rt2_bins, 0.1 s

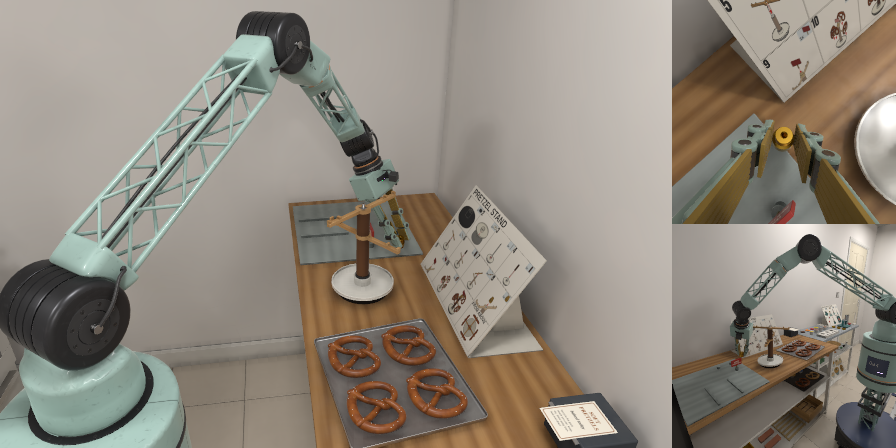R 689 -708 86, -17 -38 -91, -64 75 -19, 31. Base. Camera -647 -336 862, 88 -11 -47, -14 -99 -2

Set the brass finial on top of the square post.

0 130 137 143 128 131 138 224 128 128 128
